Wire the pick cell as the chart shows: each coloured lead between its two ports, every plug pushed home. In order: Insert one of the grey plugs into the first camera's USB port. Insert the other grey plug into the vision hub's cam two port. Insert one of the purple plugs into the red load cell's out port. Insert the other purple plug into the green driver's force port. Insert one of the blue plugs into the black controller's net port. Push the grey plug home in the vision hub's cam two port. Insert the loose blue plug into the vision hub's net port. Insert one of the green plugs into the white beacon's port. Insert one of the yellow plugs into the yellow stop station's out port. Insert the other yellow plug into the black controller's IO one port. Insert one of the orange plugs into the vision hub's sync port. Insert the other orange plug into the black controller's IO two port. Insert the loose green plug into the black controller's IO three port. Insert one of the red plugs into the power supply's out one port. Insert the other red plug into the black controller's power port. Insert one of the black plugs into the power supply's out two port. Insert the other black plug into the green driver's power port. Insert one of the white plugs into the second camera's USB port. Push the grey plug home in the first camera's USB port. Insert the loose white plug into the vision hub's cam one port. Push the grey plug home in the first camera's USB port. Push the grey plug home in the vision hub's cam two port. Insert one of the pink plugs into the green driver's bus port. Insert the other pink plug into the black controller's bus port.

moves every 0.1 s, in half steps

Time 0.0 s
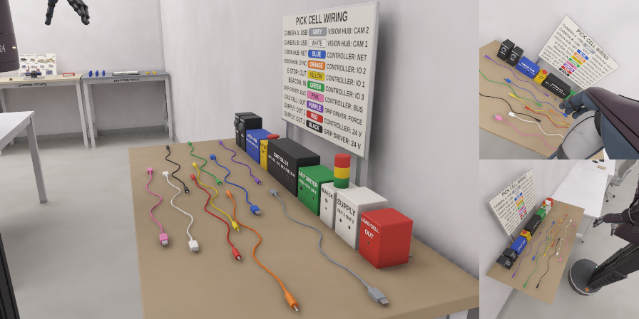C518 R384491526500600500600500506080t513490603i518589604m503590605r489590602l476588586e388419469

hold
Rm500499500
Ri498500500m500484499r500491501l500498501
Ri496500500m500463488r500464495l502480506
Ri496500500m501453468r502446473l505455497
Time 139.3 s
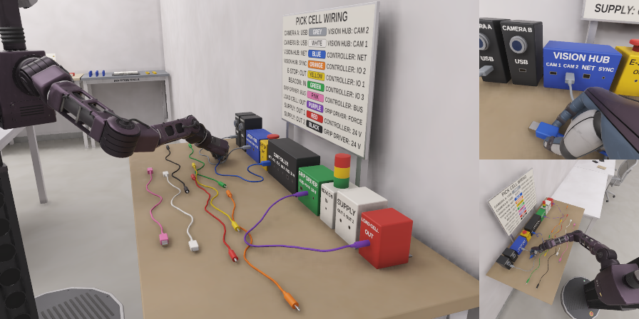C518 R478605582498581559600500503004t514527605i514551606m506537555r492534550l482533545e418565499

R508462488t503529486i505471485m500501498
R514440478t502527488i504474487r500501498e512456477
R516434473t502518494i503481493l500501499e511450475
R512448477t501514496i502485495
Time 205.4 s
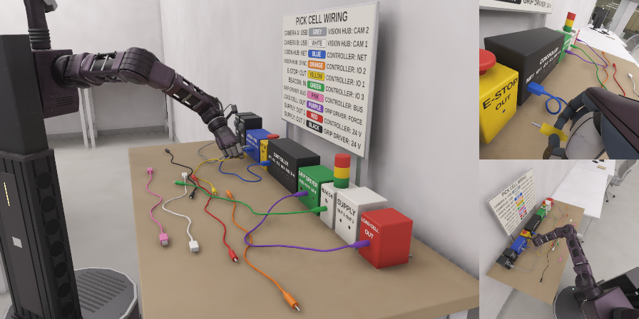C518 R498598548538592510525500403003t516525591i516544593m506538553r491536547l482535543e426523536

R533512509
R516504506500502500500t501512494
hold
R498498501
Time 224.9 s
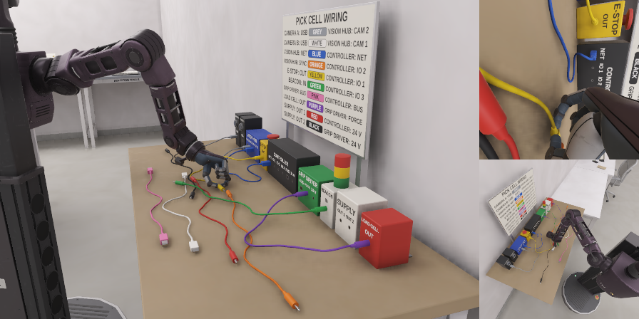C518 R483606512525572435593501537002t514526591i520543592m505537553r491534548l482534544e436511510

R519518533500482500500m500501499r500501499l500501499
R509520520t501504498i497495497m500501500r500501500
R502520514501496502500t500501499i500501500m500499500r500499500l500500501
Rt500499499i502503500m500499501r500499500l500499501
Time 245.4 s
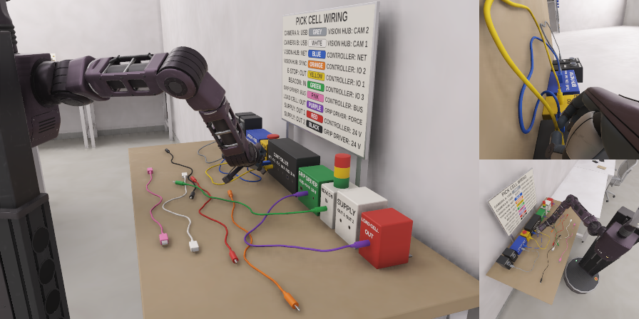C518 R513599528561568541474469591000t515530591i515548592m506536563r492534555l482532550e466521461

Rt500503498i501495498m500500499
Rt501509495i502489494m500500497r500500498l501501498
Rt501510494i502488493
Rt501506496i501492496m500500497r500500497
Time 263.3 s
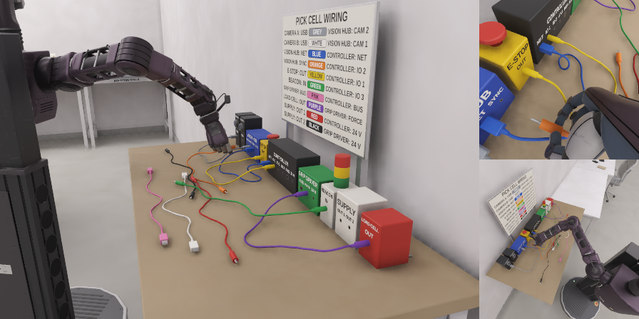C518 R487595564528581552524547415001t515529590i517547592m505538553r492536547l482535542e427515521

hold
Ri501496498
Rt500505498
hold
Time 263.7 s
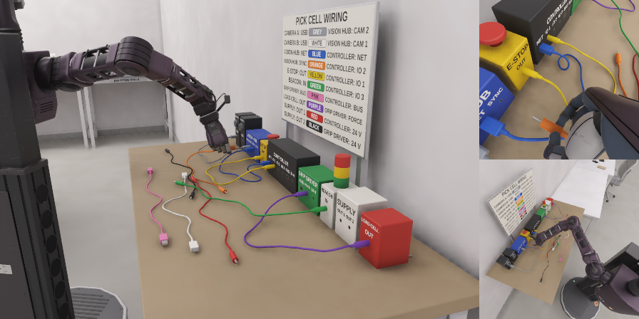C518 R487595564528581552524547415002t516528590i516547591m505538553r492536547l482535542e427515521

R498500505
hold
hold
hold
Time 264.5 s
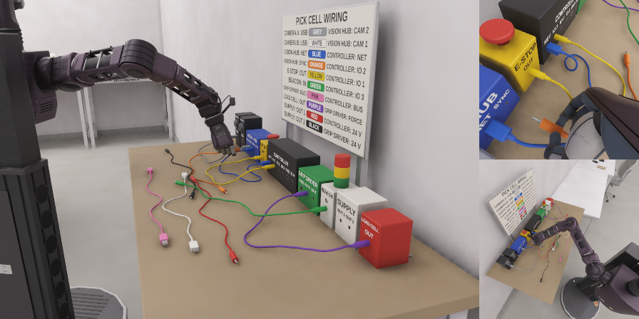C518 R491597565526581552525547415002t516528590i516547591m505538553r492536547l482535542e429517524

R541520508499496503500
R529514507t501506497i501494497
R514506502t501507497
Rt500505498i500496498
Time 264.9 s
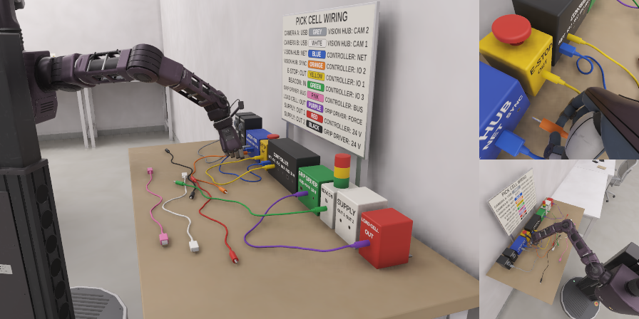C518 R497600566524582553526547416002t516528590i516547591m505538553r492536547l482535542e432520528

R498498501500500500500
hold
R499498503
hold
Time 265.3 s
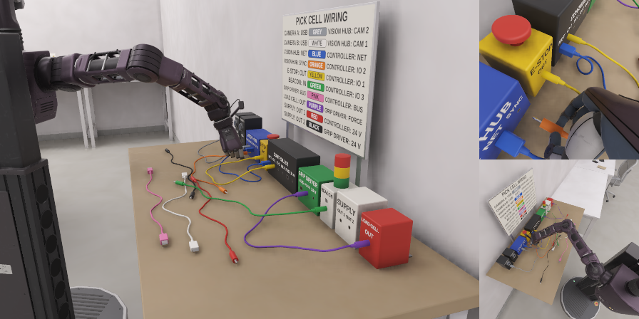C518 R497600566524582553526547416002t516528590i515548591m505538553r492536547l482535542e432520528

hold
hold
R503500503
R511500506499498498500
R517500508
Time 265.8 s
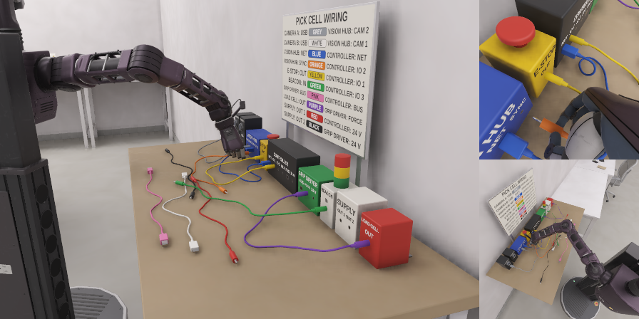C518 R498600567524582553526547416002t516528590i515548591m505538553r492536547l482535542e432520529

R519500507
R513500505
R509498505
R504498505
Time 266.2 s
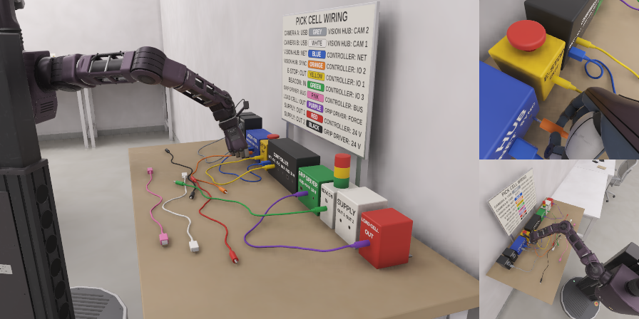C518 R501600567524582553527547416002t516528590i515548591m505538553r492536547l482535542e434522531

R504498505
R505500502
R505500502
hold
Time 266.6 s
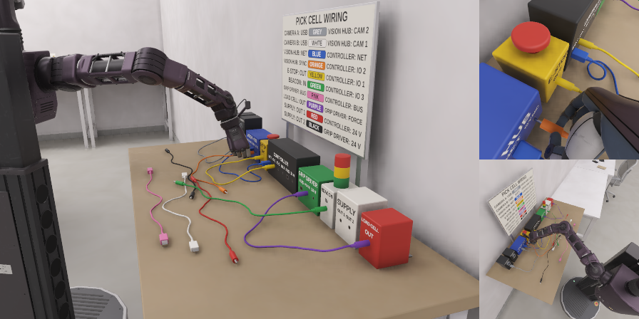C518 R502600568524582553527547416002t515528590i515548591m505538553r492536547l482535542e434522532

R499498503
hold
hold
R502498504t501506497i501495497
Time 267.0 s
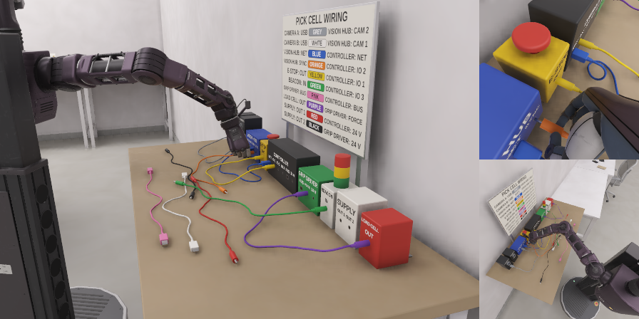C518 R502600568524581553527547416002t515528590i515548591m505538553r492536547l482535542e434522533

R502498505500502500500i501494497
R505498506
R505498506499504498500t501507497i501493497
R507498506t501509496i502492496
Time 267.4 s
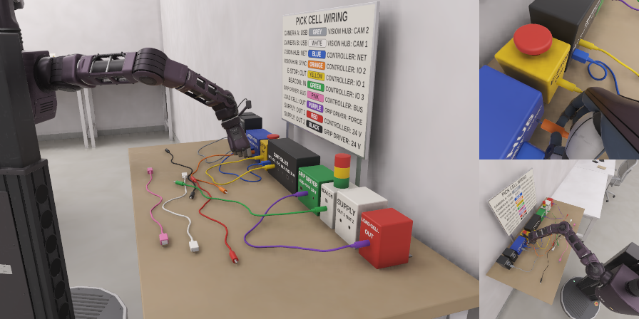C518 R503600568525581552525547415002t515528590i515547591m505538553r492536547l482535542e434523533

R508500507500502500500t502510496i502491495
Rt502511495i502489494
Rt502512494i501488493
Ri501487492
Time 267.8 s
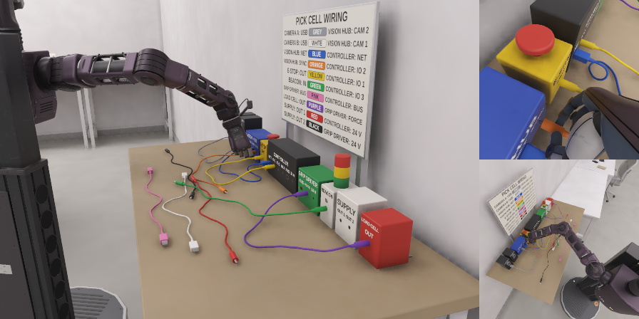C518 R504600568525581552525547415001t515529590i517548592m505538553r492536547l482535542e435523534

Rt502512494
hold
R500498504t503517490i502483488
Rt503519489i503482487
R498498505500498500500t502510495i501490494
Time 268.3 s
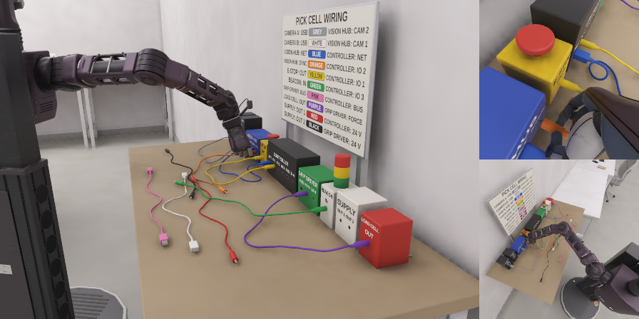C518 R504600568525581552525547415001t515529589i516547591m505538553r492536547l482535542e435523534

Rt500499500i501500500
Rt500497500i501502500
Rt500496500i501504500
hold
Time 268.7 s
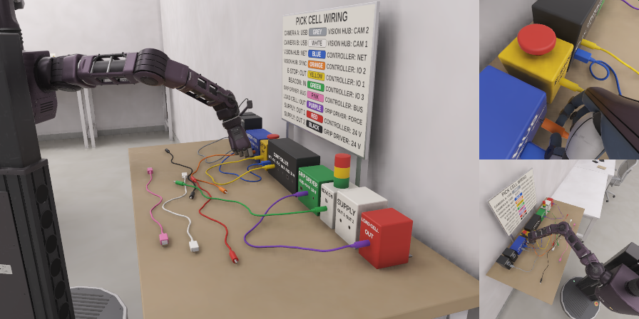C518 R504600569525581553525547415005t515526590i516550592m505538553r492536547l482535542e435523534

hold
R493498499499500498500t500501500i500502500m500499502r500499501l500500501
R488498497501502497500t500501500i499502500m500499505r500499503l500499503
R482498495m500499506r500498506l501498505
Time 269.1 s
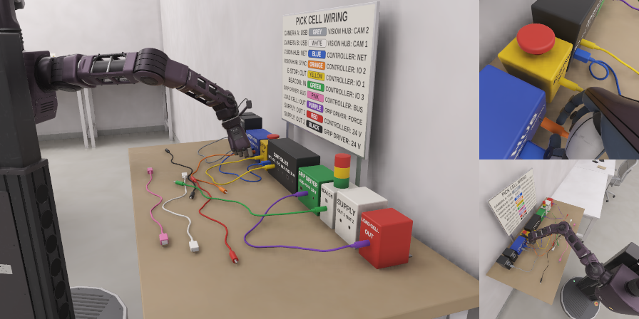C518 R503600569525581553525547415006t515526590i516553591m505537555r492535548l482535543e434523533

R480498494501504497500t500500501i499501500m500499506l500499503
R483498497i499500500m500500504
R488498499m500500503r500500502l500500501
hold
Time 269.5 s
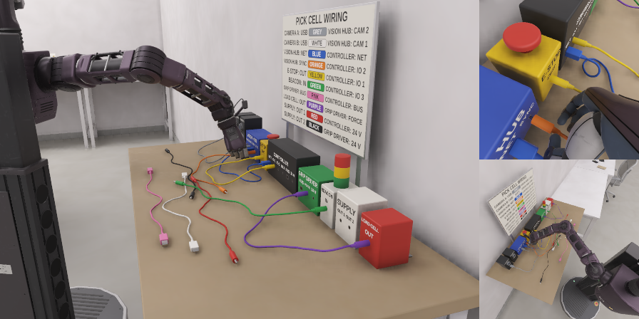C518 R501600567527581553524547415007t515526591i515554591m505536561r492534553l482534547e433521531

Rr500500502l500500502
Rt499504500i500495500r500500502l500499503
Rt500504500
Rt500504500i501495500
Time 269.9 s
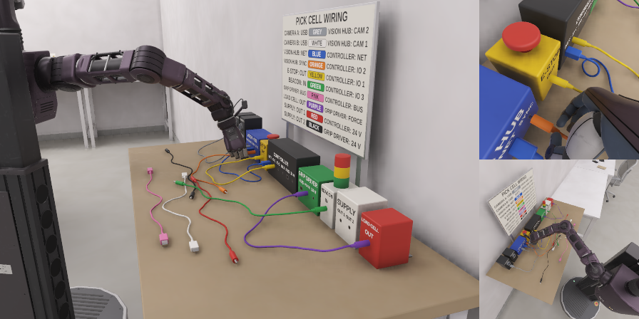C518 R500600567527581553524547415001t514529591i515550592m505536562r492534555l482533550e433521531

Rt500503500
Rt500500499i500499500
Rt501503498i501495498r500500499l501500499
Rt501509494i502489494m500500498r500500498l501500498
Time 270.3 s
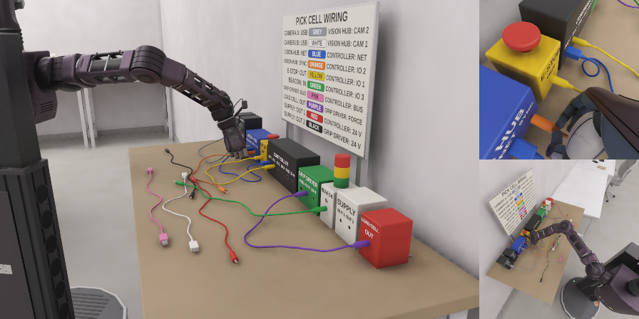C518 R500600567527581553524547415000t515531590i516546591m505536562r492534555l482532550e433521531

Rt501510495i502489494m500500497r500500497
R499500503l501500498
R502500505t501507497i502492496m500500497r500500498l501500498
R507500506t500505498i501494497r500500498
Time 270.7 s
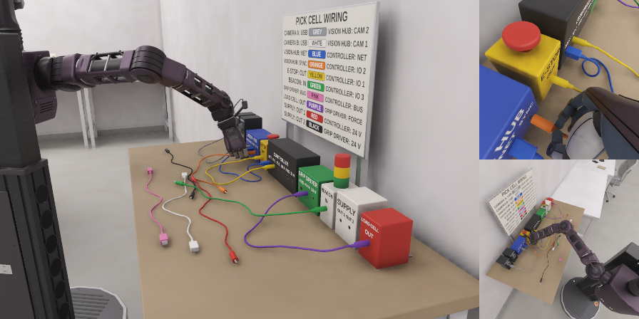C518 R501600567527581552524547415000t515531590i518546592m505536558r492533552l483532547e433521531

R510500508t500503499i500496498m500500497r500500498l500500498
R513500509r500500498
R513500509t501502499r499501498l500501499
R515500509t501501500i500497499m500501500r499501499
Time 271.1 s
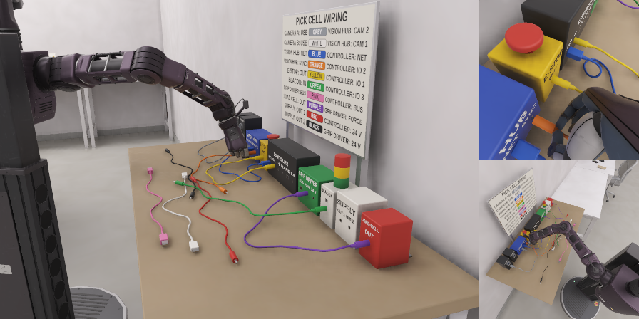C518 R502600568527581552524547415000t513531590i516546591m505536556r492534550l483533545e434522533

R516500510r499501501l500501500
R518500511t501500500i500498500m500500502l500500501
R517502512r500500502l500500502
R517500512m500500503r500500502
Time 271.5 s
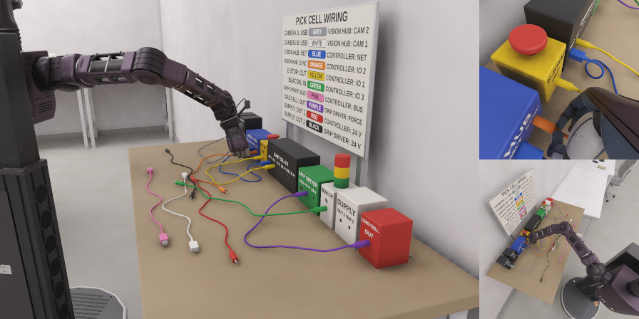C518 R503600568527581552524547415000t514531590i516546591m505536558r491534551l482533547e435523534

hold
Rt501501500
Ri501497499
Rt501502500m500500499r500500499
R516502510i501496499m500500498l500500499
R507500506t501503499i501495499r500501498
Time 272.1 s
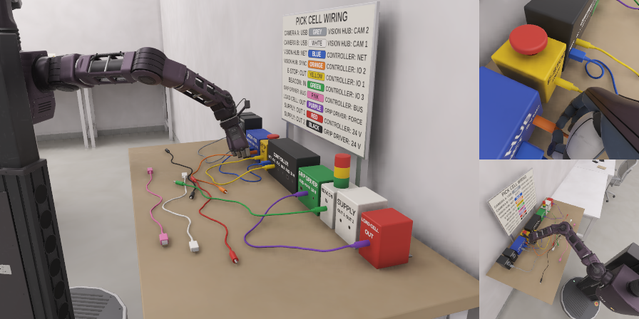C518 R503600568527581552524547415000t514532590i516547591m505537558r491534552l482534547e435523534

R497498503i501496499r500500499l500500499
R496498502t500501500i500499500m500500501
Rt500499500i500501500r500500501l500500501
R497498503t499497500i499504500r500500501
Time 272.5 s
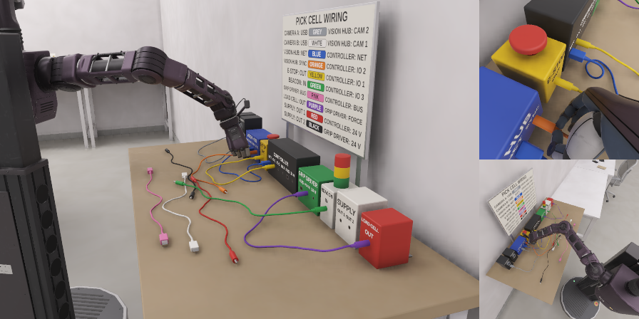C518 R502600568527581552524547415000t514531590i516547591m505537558r492534551l482534547e434522533

Rt499494500i499506500
Rt500494500i499507500m500500502r500500502l500500501
Rl500500501
hold
